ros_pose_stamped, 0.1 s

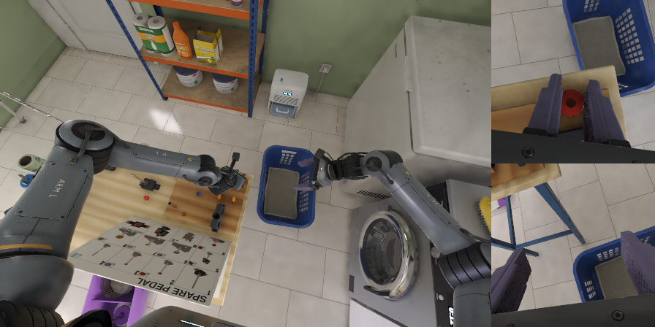R 498 -136 94, -3 65 -76, 99 -8 -11, 94. L 467 99 26, 45 -17 -87, -34 -94 1, 25. Base. Camera 214 13 844, 35 8 -93, 23 -97 0
right_pose: {position: {x: 0.4982, y: -0.1363, z: 0.0940}, orientation: {x: -0.701, y: -0.622, z: -0.219, w: 0.270}}
right_gripper: {position: 0.0940}
left_pose: {position: {x: 0.4673, y: 0.0988, z: 0.0258}, orientation: {x: 0.953, y: -0.169, z: 0.247, w: 0.047}}
left_gripper: {position: 0.0254}
base: {forward: 0.0000, left: 0.0000, turn_left: 0.000}

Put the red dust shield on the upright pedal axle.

left_pose: {position: {x: 0.4669, y: 0.1007, z: 0.0488}, orientation: {x: 0.953, y: -0.169, z: 0.247, w: 0.047}}
left_gripper: {position: 0.0220}
